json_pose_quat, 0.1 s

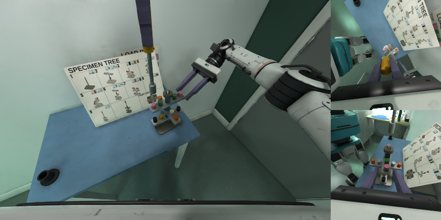R 535 -83 967, -44 69 -58, 85 53 0, 54. L 457 43 1215, -1 0 -100, 100 7 -1, 27. Base. Head 0 50. Camera 147 0 1307, 64 0 -76, 0 -100 0
{"right": {"position": [0.535, -0.083, 0.967], "rotation": [0.404, -0.431, -0.776, -0.222], "gripper": 0.054}, "left": {"position": [0.457, 0.043, 1.215], "rotation": [0.003, -0.680, -0.733, 0.004], "gripper": 0.027}, "base": [0.000, 0.000, 0.000], "head": [-0.001, 0.870]}

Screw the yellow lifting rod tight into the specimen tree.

{"right": {"position": [0.531, -0.076, 0.959], "rotation": [0.404, -0.431, -0.775, -0.223]}, "left": {"position": [0.477, 0.010, 1.215], "rotation": [-0.001, -0.614, -0.789, 0.001], "gripper": 0.015}}
